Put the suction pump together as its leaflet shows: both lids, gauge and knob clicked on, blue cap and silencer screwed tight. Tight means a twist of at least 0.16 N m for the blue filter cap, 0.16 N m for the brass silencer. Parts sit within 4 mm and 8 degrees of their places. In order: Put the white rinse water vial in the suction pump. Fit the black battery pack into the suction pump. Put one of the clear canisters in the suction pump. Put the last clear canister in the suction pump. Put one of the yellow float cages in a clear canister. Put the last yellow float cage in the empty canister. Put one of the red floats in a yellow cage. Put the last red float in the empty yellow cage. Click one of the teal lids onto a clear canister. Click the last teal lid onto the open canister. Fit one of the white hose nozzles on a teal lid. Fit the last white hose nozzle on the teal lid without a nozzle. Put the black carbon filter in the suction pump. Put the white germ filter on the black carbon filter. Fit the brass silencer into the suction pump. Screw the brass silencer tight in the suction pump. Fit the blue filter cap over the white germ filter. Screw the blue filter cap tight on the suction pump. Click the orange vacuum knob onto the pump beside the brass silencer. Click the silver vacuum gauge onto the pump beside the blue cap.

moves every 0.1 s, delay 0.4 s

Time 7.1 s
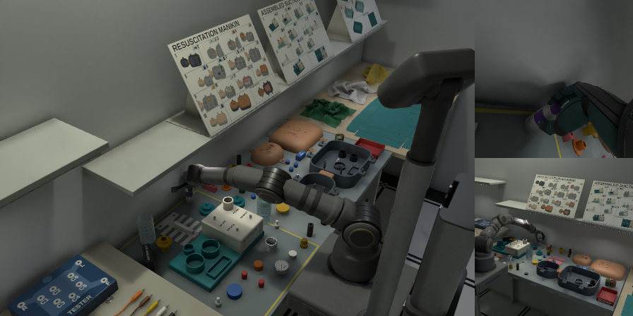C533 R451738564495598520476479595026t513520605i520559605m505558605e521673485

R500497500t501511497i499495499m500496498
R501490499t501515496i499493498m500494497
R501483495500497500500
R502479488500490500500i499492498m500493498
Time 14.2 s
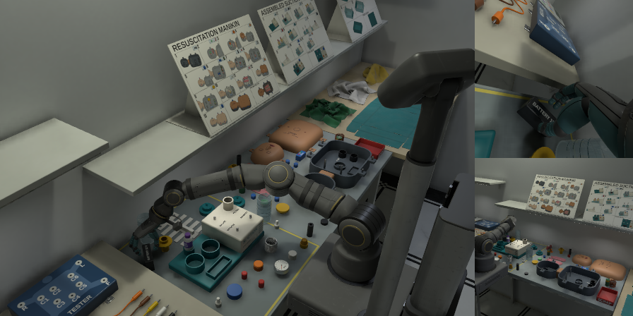C533 R425738487500600500405500470038t513514605i520564606m506565605e526679499

Rt500505500i500494500m500495500
Rt500505500i500494500m500495500
Rt500501500i500499500m500494500
Rt500506498i499496499m500498499
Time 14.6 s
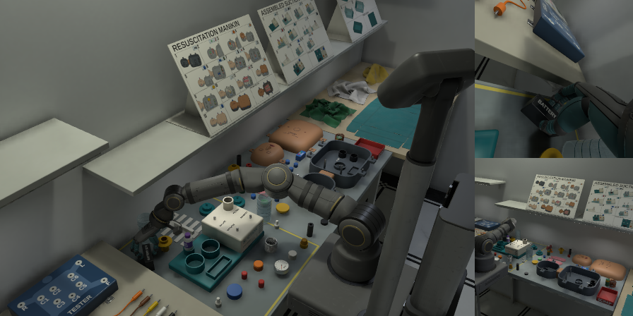C533 R425742487500600500405500470026t513520605i520558606m506559605e526681499

Rt501512497i499494498m500497498
R501495500t501516495i499492497m499495497
R501487499
R505475494500504501500t501515496i499492498m500494498
R512466488500511501500m500493498
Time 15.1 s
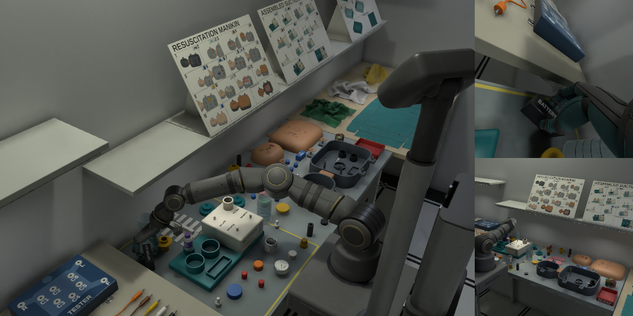C533 R425742487500600500405500470022t513521605i520555606m506556605e526681499

R523461481500518500500
R536462475500523500500
R547467474500525500500e535425477
R557474476499526500500
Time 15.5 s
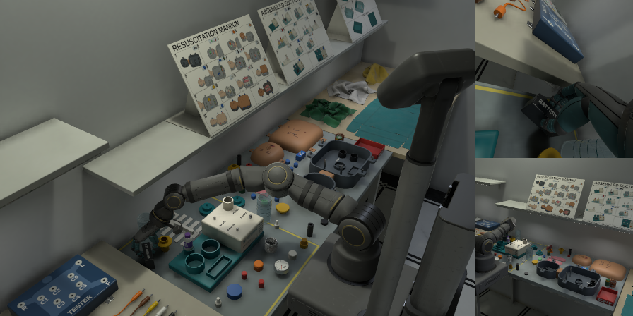C533 R426737486500600500404500473021t513522604i520556606m506556605e528675499

R565481481499526499500
R570486486499526499500
R572491491499526499500
R571495496500526499500
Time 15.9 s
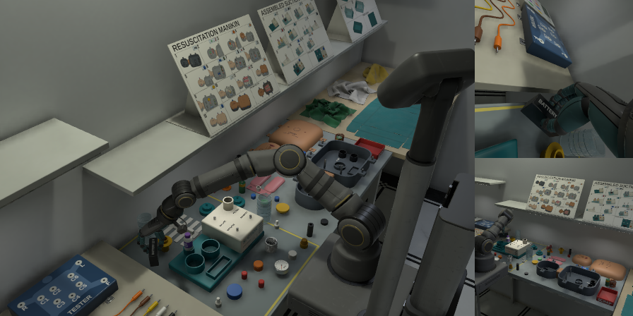C533 R436727478499600500400499495021t513522604i520555606m506556605e538652494

R567500499500525499500
R561505502500525499500
R551511504500524499500
R540516505500522500500
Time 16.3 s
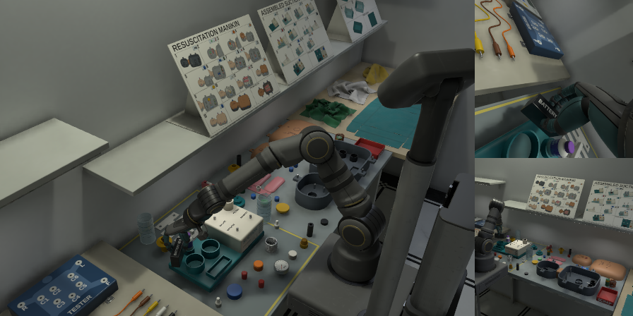C533 R457723474499600500403499523021t513522604i520555606m506556605e553635479

R528519505500518500500
R516520503
R508516502
R503511501
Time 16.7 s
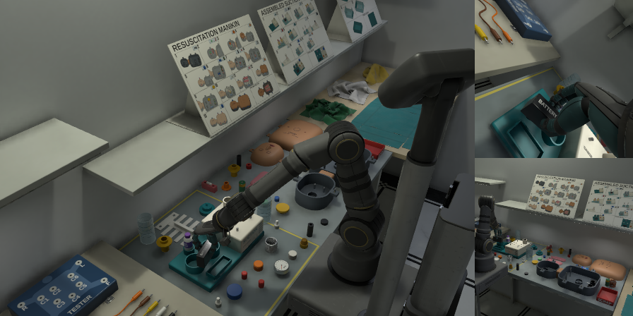C533 R476725474499600499412500548021t513522604i520555606m506556605e563630470

R501505501500500499500
hold
Rt503515496
hold
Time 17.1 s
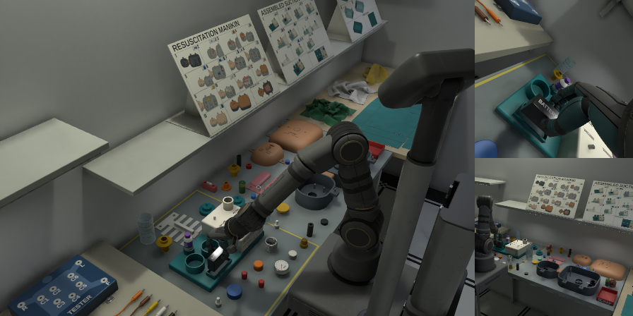C533 R482730475499600500419499558021t513522604i520555606m506556605e562630470

hold
R499500501501502500500
R499501501501503501500
R499503500501503501500
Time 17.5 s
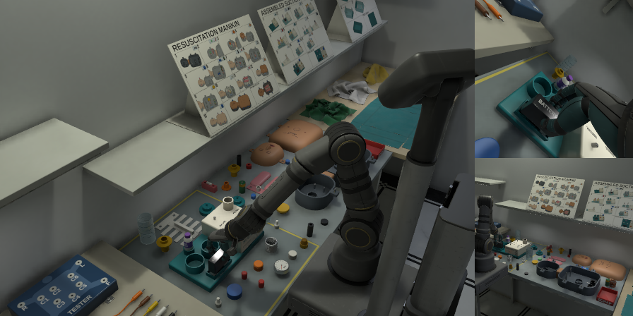C533 R482731475500600500419500558021t513522604i520555606m506556605e561630470

R499505500
R500508501
R500510501t501511497i499493498m500495498
R500510501t500504499i500498499m500498499
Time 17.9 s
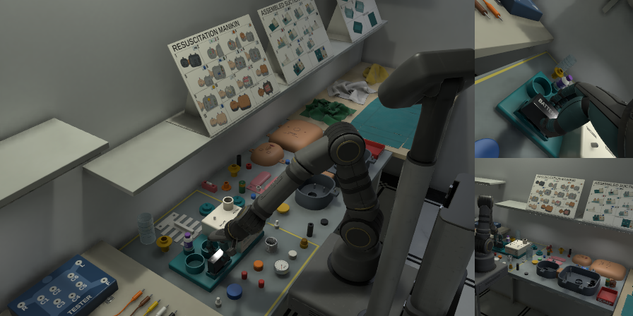C533 R482732475499600500420499560021t514522604i520555606m505556605e560631470

R500511501t500499500i500501500m500501500
R500510501500500499500t500499500i500502500m500502500
Rt500499500i500502500m500502500
Rt500498500i500503500m500503500
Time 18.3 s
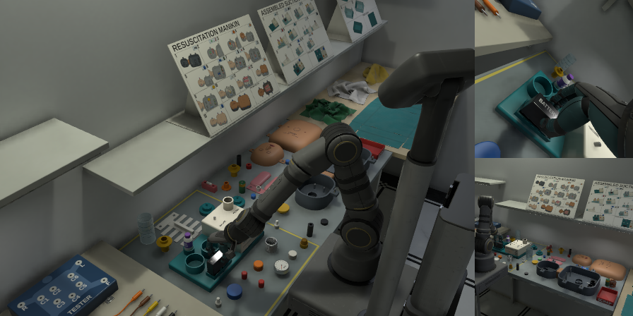C533 R482734475498600501421498561022t514521604i520555605m506555605e559631471

Rt500495500i500507500m500506500
Rt500494500i500507500m500507500
hold
Rt499498500
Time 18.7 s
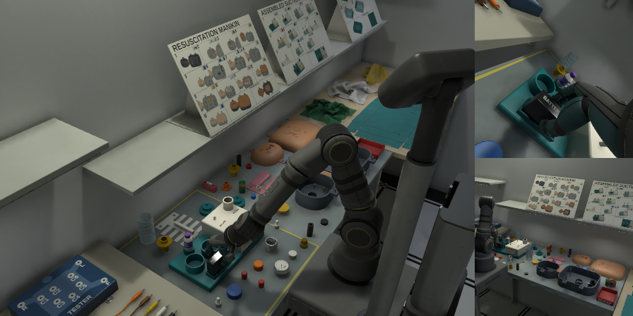C533 R481736475499600501421499561025t513519604i520558605m506558605e557632471

hold
hold
R501494500t500506500i500495500m500495500
R502488500
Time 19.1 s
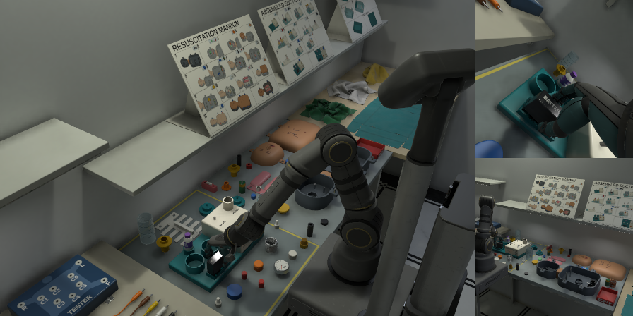C533 R482736475499600501421499561038t513514604i520565605m506564605e557632471

R502488500499501500500i500494500m500495500
Rt500505500i499494500m500495500
Rt500504500i500494500m500495500
R500499501500500500500t500504500i500499500m500495500
Rt500501500i500498500m500499500
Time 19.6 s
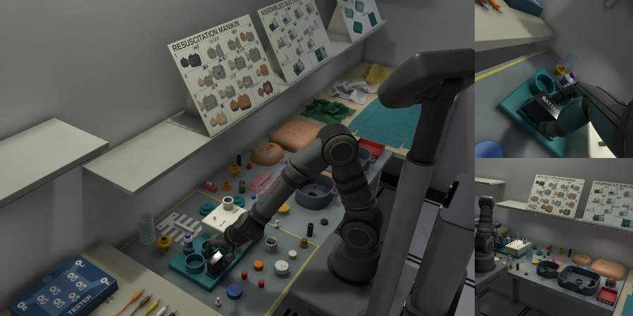C533 R482734475499600501421499561030t513518605i520561605m506561605e559631470

Rt500506499i499496499m500498499
R500499500t501511497i499493498m499496498
R500497501t501514496i499492498m499494498
R500496501500499500500
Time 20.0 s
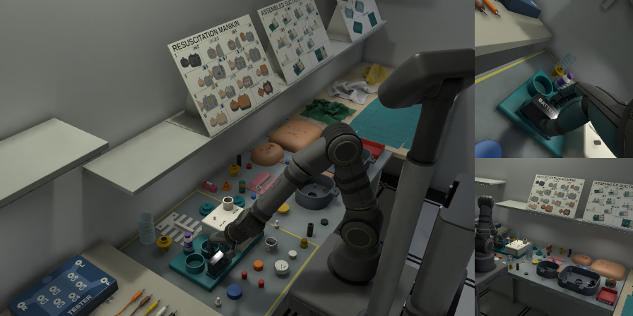C533 R482733475499600500421499561023t513521605i520557606m506557606e560631470

R499496502500497500500t501514496i499492498m500493498
R499497503499496499500
hold
R500499502
hold
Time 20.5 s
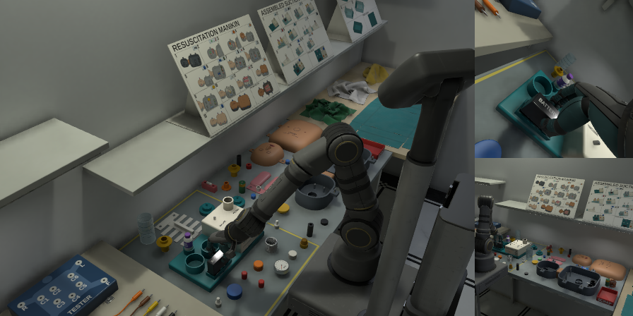C533 R482732475499600500420499560021t513522604i520556606m505556605e560631470

hold
R501500500501500501500
R501501500501501501500
R501503500
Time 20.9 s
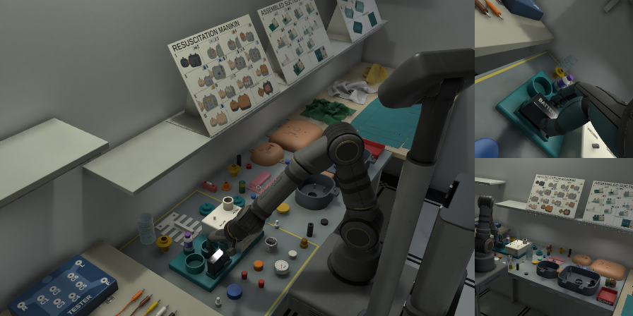C533 R482732475500600500419500558021t513522604i520556606m506556605e561631470

R500504501
R500507501
R500508501t501510497i499494498m500495498
R500509501t500504499i500498499m500498499
R501508501t500499500i500501500m500501500
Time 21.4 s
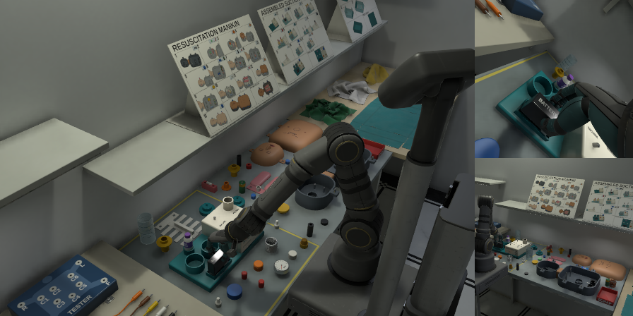C533 R482733475499600501419499559021t513522604i520556606m506556605e560631470

Rt500499500i500502500m500502500
Rt500499500i500502500m500502500
Rt500498500i500503500m500503500
R500500501t500495500i500506500m500505500
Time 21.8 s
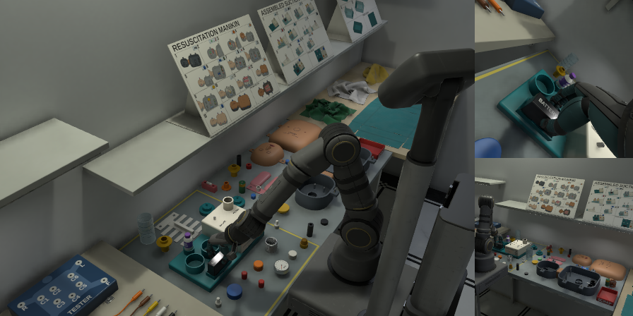C533 R482736475499600501419499559022t513521604i520556605m506556605e558632471

Rt500494500i500507500m500506500
Ri500505500
Ri500502500
R500499500
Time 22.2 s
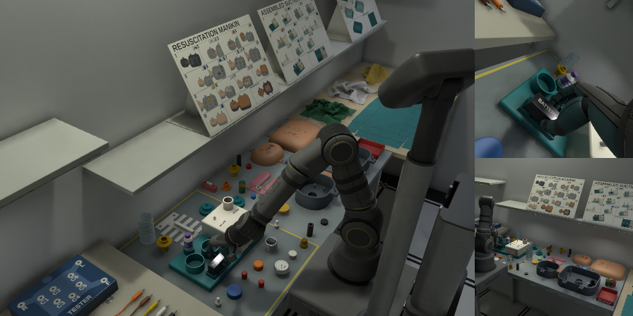C533 R482736475499600501419499559028t513519604i520559605m506560605e557632471

R500492500
R501483502500499500500t500498500i500502500m500502500
R504474509500497500500t500492500i500508500m500508500
R509470518500494500500t500487500i500512500m500512500
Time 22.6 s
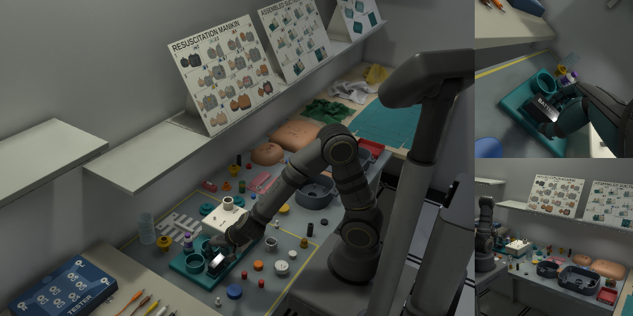C533 R482736475499600501419499559038t512514604i520565605m506565605e557632471

R517471533500490500500
R524475546500488499500
R527481550500488500500
R525486548500490500500
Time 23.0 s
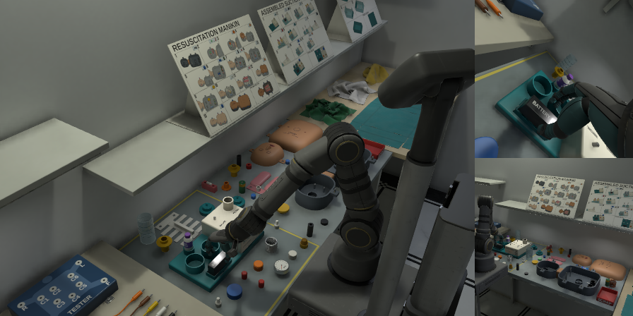C533 R484729478499600501417499556056t512505605i520574606m506574606e563630469

R523490544501491501500
R523491543501492500500
R525492543501492500500
R526493544500492500500
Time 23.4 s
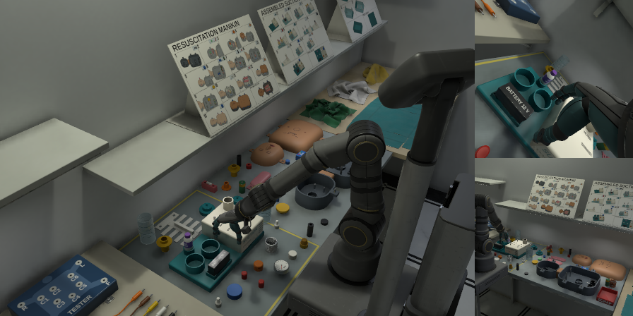C533 R492723492500600500411500546064t512501604i520577605m506577605e574627466

R530494549500491500500
R534495555500490500500
R538496560500489500500
R539498562500488500500
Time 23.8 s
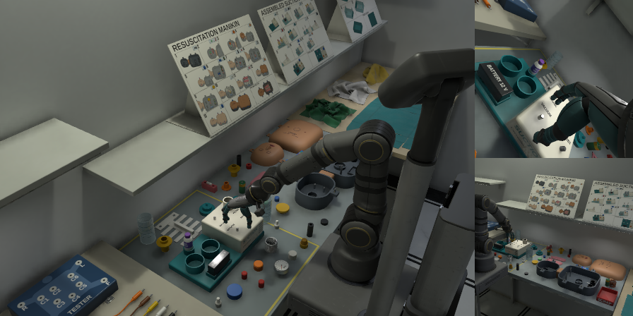C533 R499721504500600501408500539064t512501604i520577605m506577605e579627467

R537501559500488500500
R534504555501489500500
R526506544501492500500
R518507532
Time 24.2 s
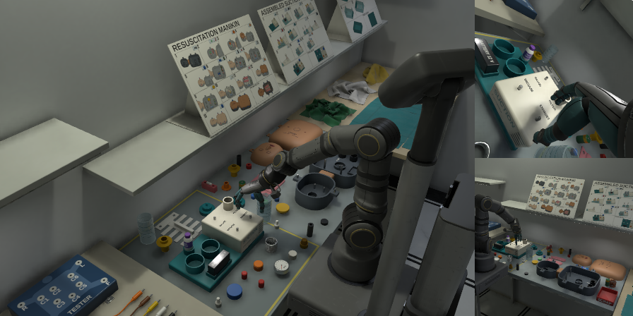C533 R510720521500600500404500529064t512501604i520577605m506577605e580627471

R509505519
R504503509
hold
hold
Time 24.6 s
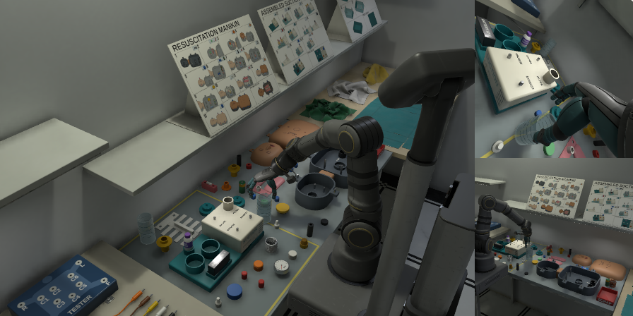C533 R519721536500600500402500519064t512501604i520577605m506577605e570629476

hold
hold
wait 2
R499501500
hold
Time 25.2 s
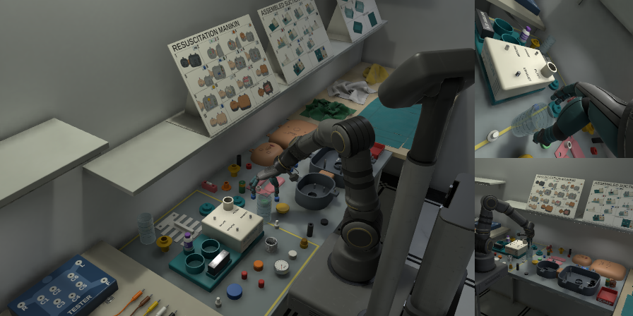C533 R520722538500600500402500519064t512501604i520577605m506577605e568629477

hold
R500500500
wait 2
R500504501
R500509501
R501517501
R500521500t500503500i500498500m500497500
R500519500t500505500i500496500m500495500
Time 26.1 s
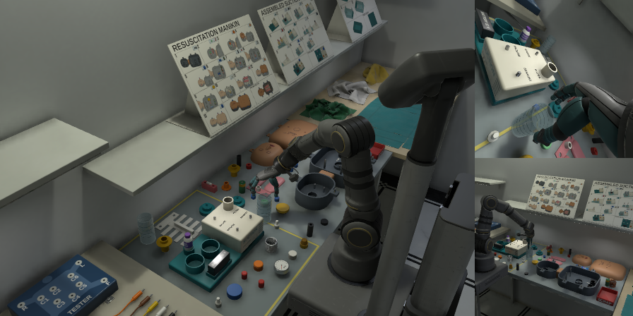C533 R520722538500600500402500519064t512501604i520577605m506577605e568629477

R500513501t500505500i500496500
R500507501t500505500i500496500m500495500
Rt500505500i500495500m500495500
Rt500505500i500495500m500495500
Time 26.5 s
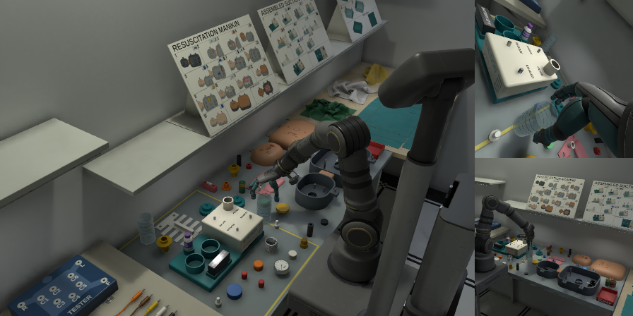C533 R520727538500600500402500518061t512502604i520576605m506576605e564631479

Rt500505500i500495500m500495500
Rt500499500i500495500m499500500
Rt500502500i499499500m500499500
R500494500t501509500i499498500m500496499
